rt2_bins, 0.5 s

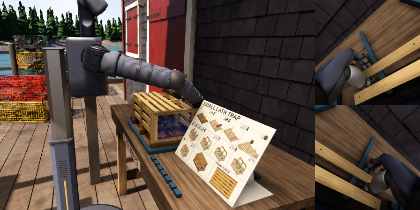R 683 -130 31, -5 0 -100, 100 3 -5, 25, tips 15 26 124, 24 65 125, 6 65 125, -10 40 66, -21 39 60. L 676 144 30, -5 0 -100, -100 -3 5, 24, tips 15 -26 124, 24 -65 125, 7 -65 125, -10 -40 66, -21 -39 60. Base. Camera -2 -1225 545, 31 91 -27, 95 -32 2

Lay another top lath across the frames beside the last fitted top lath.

0 128 128 128 128 128 128 238 129 141 124 127 121 126 127 121 125 128 128 124 129 128 125 128 128 128 128 128 128 238 129 116 124 127 134 126 128 135 126 128 128 125 129 127 124 128 128 128
